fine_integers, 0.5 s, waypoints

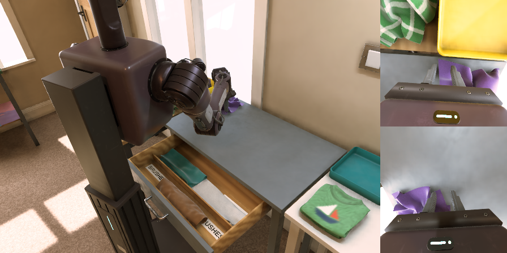R 581 -47 824, 5 -2 -100, -95 31 -5, 36. L 619 101 825, 3 -1 -100, 95 -30 4, 36. Base. Camera -446 -635 1613, 63 50 -59, 56 -82 -10
58138,-4677,82363,-18324,25134,-682,3588,61874,10129,82519,25072,18393,301,3556,0,0,0

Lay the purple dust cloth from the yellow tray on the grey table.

59001,-4938,81952,-18320,25128,-687,3588,61903,10486,81922,25077,18388,302,3556,-2,1,-1
